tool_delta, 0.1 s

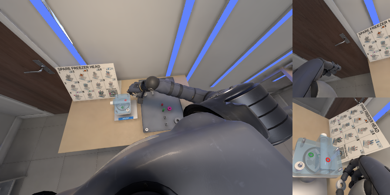R -76 590 319, -2 100 2, -91 -3 41, 7, tips 18 31 106, 19 63 107, 6 44 66, -10 42 59, -22 41 54. L -568 256 39, 0 100 0, 48 0 -88, 96, tips 15 12 123, 21 -106 124, 4 -106 125, -13 -107 122, -28 -104 102. Base. Head -29 62. Camera 792, 0 89 46, 100 0 0

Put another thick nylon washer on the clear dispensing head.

R542526494500501482496t500502499i500497499m500500500r500500500l500500500 L500500500 B500500500
